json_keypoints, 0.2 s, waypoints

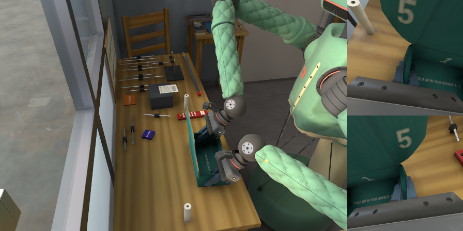R 604 338 819, 65 18 -74, 26 -97 0, 9. L 545 540 806, 62 17 -76, 26 -97 0, 9. Camera 549 1138 1601, 15 -76 -64, -98 -17 -2
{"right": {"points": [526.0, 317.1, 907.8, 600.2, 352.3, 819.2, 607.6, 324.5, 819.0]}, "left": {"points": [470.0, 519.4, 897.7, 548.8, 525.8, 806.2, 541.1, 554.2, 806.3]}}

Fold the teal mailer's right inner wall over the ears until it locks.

{"right": {"points": [526.0, 316.9, 897.8, 600.5, 350.8, 809.0, 607.3, 325.3, 808.9]}, "left": {"points": [468.1, 519.4, 890.0, 549.1, 526.6, 800.6, 541.9, 553.5, 800.6]}}
